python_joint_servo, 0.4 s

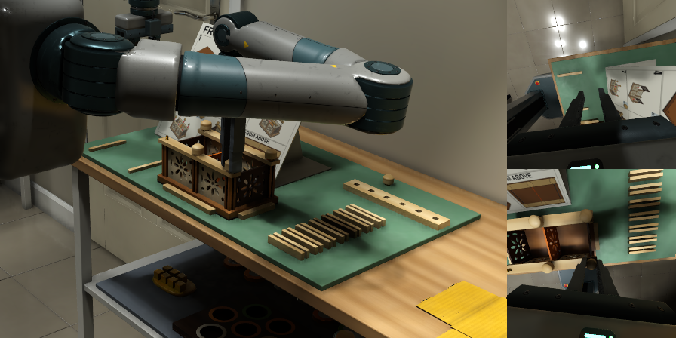R joints 84 41 -82 136 -90 96 110, 421 -156 128, 0 0 -100, -26 -97 0, 24. L joints 108 52 -106 120 98 -83 -24, 516 265 165, 0 0 -100, 100 -1 0, 36. Torso joints 668. Camera -596 -1293 747, 64 67 -38, 74 -67 5
right.servo_j([1.470, 0.710, -1.433, 2.379, -1.576, 1.671, 1.922])
right.gripper.move(0.024)
left.servo_j([1.881, 0.911, -1.850, 2.102, 1.714, -1.443, -0.420])
left.gripper.move(0.036)
torso.move(0.668)

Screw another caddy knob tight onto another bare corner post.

right.servo_j([1.472, 0.706, -1.440, 2.375, -1.578, 1.675, 2.902])
right.gripper.move(0.000)
left.servo_j([1.879, 0.910, -1.851, 2.102, 1.713, -1.442, -0.420])
